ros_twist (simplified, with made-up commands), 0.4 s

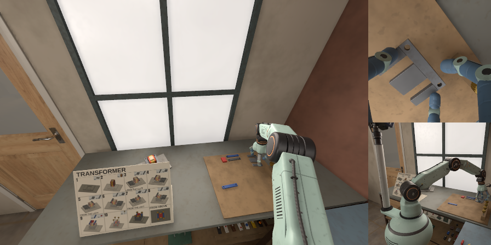R 564 -389 73, -5 -21 -98, -95 -29 11, 70, tips 0 -54 146, 21 13 143, -38 33 146. Base. Camera 57 198 734, 84 -11 -53, -13 -99 0

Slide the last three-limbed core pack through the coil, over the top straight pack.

twist: {linear: {x: 0.046, y: 0.221, z: 0.048}, angular: {x: 0.01, y: 0.01, z: 0.20}}
gripper: {position: 0.055}
thumb: {thumb_x: 0.000, thumb_y: 0.000, thumb_z: 0.000}
index: {index_x: 0.000, index_y: 0.000, index_z: 0.000}
middle: {middle_x: 0.000, middle_y: 0.000, middle_z: 0.000}
cmd_vel: {linear: {x: 0.000, y: 0.000}, angular: {z: 0.000}}
